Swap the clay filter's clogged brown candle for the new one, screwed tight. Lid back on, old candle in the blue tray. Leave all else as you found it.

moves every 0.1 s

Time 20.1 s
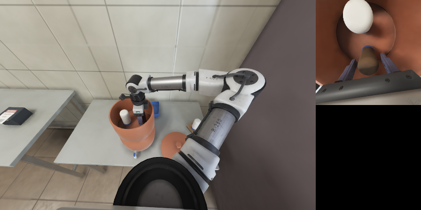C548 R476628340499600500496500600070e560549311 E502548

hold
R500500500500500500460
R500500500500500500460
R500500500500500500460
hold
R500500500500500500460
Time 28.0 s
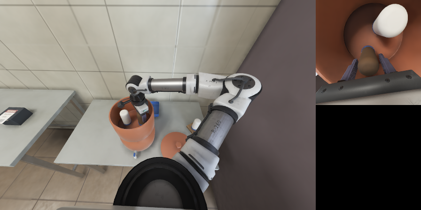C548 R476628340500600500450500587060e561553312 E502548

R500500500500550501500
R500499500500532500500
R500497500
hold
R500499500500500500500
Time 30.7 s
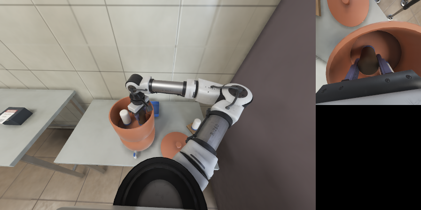C548 R476627340500600499454499411047e562564314 E502548

R500501500501445500500
R500501500501446500500e503510500
R500501500502446500500
R500501500502445501500
R500501500501445501500
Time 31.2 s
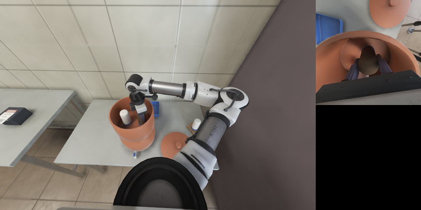C548 R476627340500600499542499409047e562568314 E502548

R500501500501446501500
R500501500501446501500
R500501500501446501500
R500501500501446501500
R500501500501446501500e502510499
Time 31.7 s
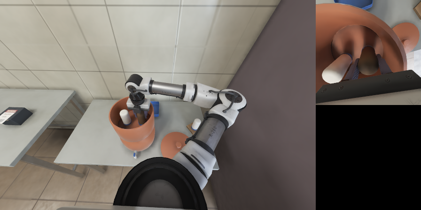C548 R476627340500600499599499487047e562571315 E502548

R500501500501445501500
R500501500501445501500
R500501500501446501500
R500501500501458501500
R500501500501479501500
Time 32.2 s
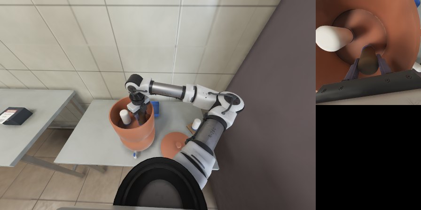C548 R476627340500600500565500576047e562574315 E502548

hold
hold
R500501500500500501513
hold
hold
hold
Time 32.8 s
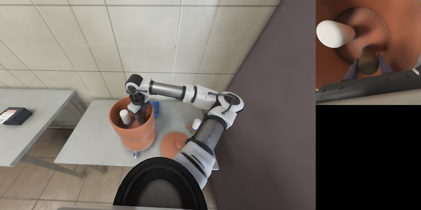C548 R476627340500600499556500583057e562574315 E502548

R500501500
hold
R500500500500504500500
R500500500500523500500
R500500500500543501500
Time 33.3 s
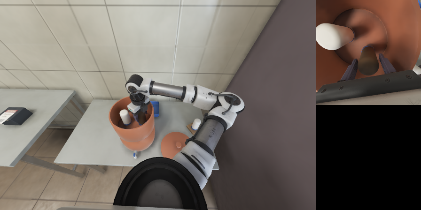C548 R476627340500600500567500574060e563574315 E502548

R500500500500552501500e500497499
R500500500500554500500
R499500500500554500500
R500500500500554500500e500496500
R500500500499555501500
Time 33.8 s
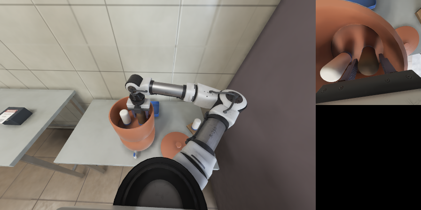C548 R476627340500600500599500485060e563571315 E502548

R500500500499555501500
R500500500500554501500
R500500500500554500500
R500500500500554500500
R500500500500554501500e500496499
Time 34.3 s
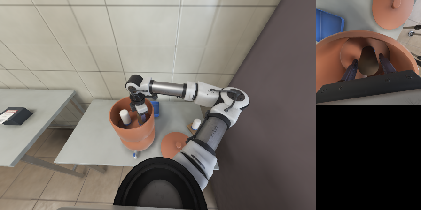C548 R476627340500600500548500412060e563567314 E502548

R500500500500554501500
R500500500499554500500
R500500500499554500500
R500500500500555501500
R500500500500555501500
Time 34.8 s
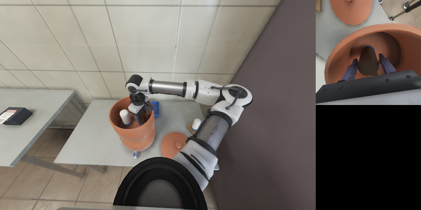C548 R476627340499600500443499418060e563564313 E502548

R500500500500554500500e499494500
R500500500500554500500
R500500500499554500500
R500500500499554501500
R500499500500554501500
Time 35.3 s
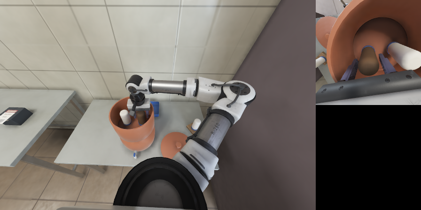C548 R476628340499600500400499504060e562560313 E502548

R500500500500554500500
R500500500499555500500
R500500500500555500500
R500500500500554500500e498490498
R499500500500554501500
